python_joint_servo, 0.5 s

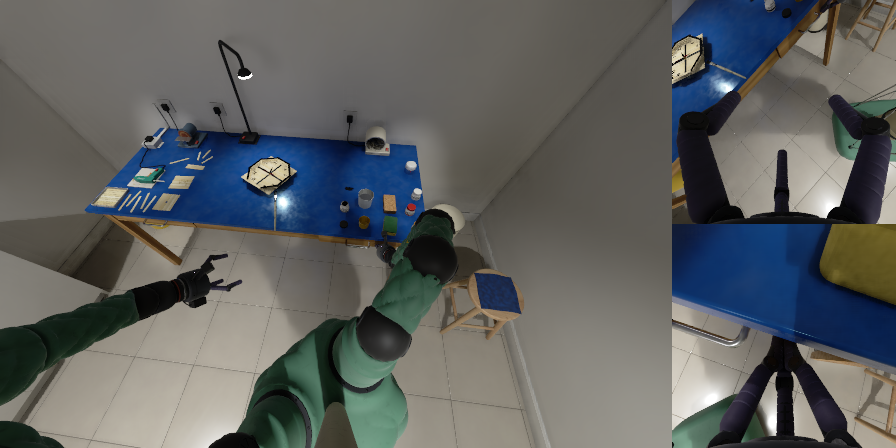R joints 70 34 56 72 139 41 -38, 338 -571 675, 64 -29 -71, -4 -94 35, 2. L joints 7 16 28 106 55 39 53, 476 45 1004, 14 -76 -63, -95 -27 12, 102. Torso joints 263. Camera 29 -46 1722, 44 -35 -83, -62 -78 0
right.servo_j([1.221, 0.586, 0.976, 1.259, 2.433, 0.712, -0.655])
right.gripper.move(0.002)
left.servo_j([0.126, 0.282, 0.493, 1.852, 0.966, 0.673, 0.929])
left.gripper.move(0.102)
torso.move(0.263)

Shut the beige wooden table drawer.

right.servo_j([1.216, 0.593, 0.969, 1.251, 2.433, 0.707, -0.649])
right.gripper.move(0.000)
left.servo_j([0.126, 0.283, 0.493, 1.851, 0.966, 0.673, 0.930])
